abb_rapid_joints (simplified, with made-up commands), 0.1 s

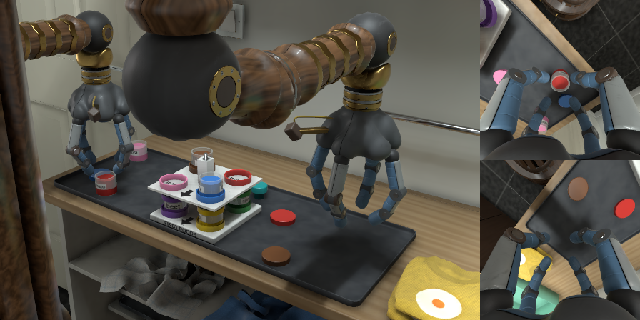R joints 8 -7 -2 99 0 -92 -1, 483 -280 123, 0 0 -100, 100 -8 0, 61, tips 0 -40 179, 41 0 179, 0 41 179, -41 0 179. L joints -1 -5 6 92 0 -86 -11, 489 286 79, 0 0 -100, -99 10 0, 63, tips 0 42 178, 41 0 179, 0 -41 178, -41 0 178. Torso joints 763. Base. Camera -342 -539 571, 80 46 -39, 50 -86 1
T_ROB_R: MoveAbsJ [8.2,-6.9,-2.3,99.2,-0.3,-92.1,-1.0], v10, fine, tool0;
T_ROB_R: g_MoveTo 61.5;
T_ROB_R: Set_thumb [0.0,-40.4,178.9];
T_ROB_R: Set_index [40.7,-0.2,179.0];
T_ROB_R: Set_middle [-0.1,40.6,178.8];
T_ROB_R: Set_ring [-40.7,-0.2,178.8];
T_ROB_L: MoveAbsJ [-0.5,-5.4,6.2,91.5,0.5,-86.1,-11.4], v10, fine, tool0;
T_ROB_L: g_MoveTo 63.1;
T_ROB_L: Set_thumb [0.0,41.6,178.5];
T_ROB_L: Set_index [41.4,0.1,178.7];
T_ROB_L: Set_middle [0.1,-41.2,178.5];
T_ROB_L: Set_ring [-41.0,0.1,178.4];
Set_torso [762.8];
Set_base [0.0,0.0,0.0];

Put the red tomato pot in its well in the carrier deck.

T_ROB_R: g_MoveTo 61.6;
T_ROB_R: Set_thumb [0.0,-40.5,178.9];
T_ROB_R: Set_index [40.3,-0.2,178.9];
T_ROB_R: Set_middle [-0.1,40.2,178.7];
T_ROB_R: Set_ring [-40.2,-0.2,178.8];
T_ROB_L: MoveAbsJ [-0.6,-5.3,6.1,91.1,0.4,-85.7,-11.3], v20, fine, tool0;
T_ROB_L: g_MoveTo 63.3;
T_ROB_L: Set_index [41.5,0.1,178.7];
T_ROB_L: Set_middle [0.1,-41.3,178.5];
T_ROB_L: Set_ring [-41.1,0.1,178.3];
Set_base [0.0,0.1,0.0];
